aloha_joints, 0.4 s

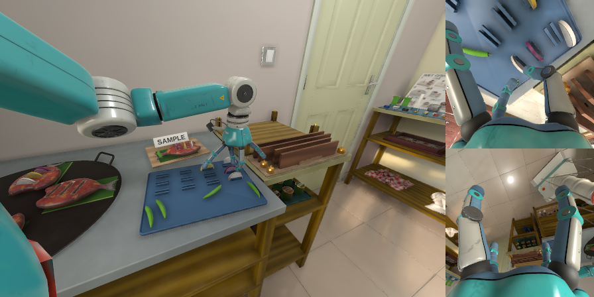R joints 89 102 -56 123 122 -104 -42, 301 -379 423, 0 0 -100, 0 100 0, 126, tips 0 -73 123, 72 0 123, 0 72 123, -72 0 123. L joints 40 38 -33 82 -128 98 89, 500 305 59, -1 1 -100, 54 84 0, 19, tips 0 16 123, 96 0 109, 0 -16 123, -96 0 108. Torso joints 529. Base. Head 40 27. Camera 146 59 333, 68 57 -45, 64 -77 0
[0.697, 0.661, -0.582, 1.424, -2.236, 1.703, 1.550, 0.15, 0.000, 0.016, 0.123, 0.096, 0.000, 0.109, 0.000, -0.016, 0.123, -0.096, 0.000, 0.108, 1.545, 1.772, -0.975, 2.149, 2.124, -1.822, -0.735, 1.00, 0.000, -0.073, 0.123, 0.072, 0.000, 0.123, 0.000, 0.072, 0.123, -0.072, 0.000, 0.123, 0.529, 0.000, 0.000, 0.000, 0.698, 0.471]

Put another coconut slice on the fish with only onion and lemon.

[0.694, 0.659, -0.583, 1.424, -2.239, 1.696, 1.549, 0.15, 0.000, 0.016, 0.124, 0.096, 0.000, 0.108, 0.000, -0.016, 0.123, -0.096, 0.000, 0.108, 1.544, 1.772, -0.975, 2.148, 2.125, -1.822, -0.735, 1.00, 0.000, -0.073, 0.123, 0.072, 0.000, 0.123, 0.000, 0.072, 0.123, -0.072, 0.000, 0.123, 0.529, 0.000, 0.000, 0.000, 0.698, 0.471]
